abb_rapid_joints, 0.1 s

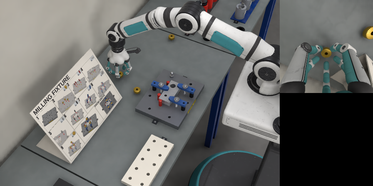R joints 2 67 60 0 54 -75, 750 -17 42, 0 0 -100, 29 96 0, 44, tips 0 -30 147, 29 -9 147, 18 24 147, -18 25 147, -29 -9 147. Torso joints 772. Base. Camera 18 1176 1497, 30 -58 -76, -90 -44 -2
MoveAbsJ [1.5,66.6,59.7,0.1,53.6,-74.9], vmax, fine, tool0;
g_MoveTo 44.4;
Set_thumb [0.0,-30.4,146.8];
Set_index [28.7,-9.0,147.0];
Set_middle [17.6,24.2,146.7];
Set_ring [-17.8,24.5,147.0];
Set_little [-28.7,-8.9,146.7];
Set_torso [771.8];
Set_base [0.0,0.0,0.0];

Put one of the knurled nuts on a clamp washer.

MoveAbsJ [1.5,68.2,58.7,0.1,52.9,-74.9], vmax, fine, tool0;
g_MoveTo 44.9;
Set_thumb [0.0,-31.0,147.1];
Set_index [29.2,-9.0,147.2];
Set_middle [17.9,24.3,147.2];
Set_ring [-18.0,25.0,147.1];
Set_little [-29.2,-9.0,146.8];
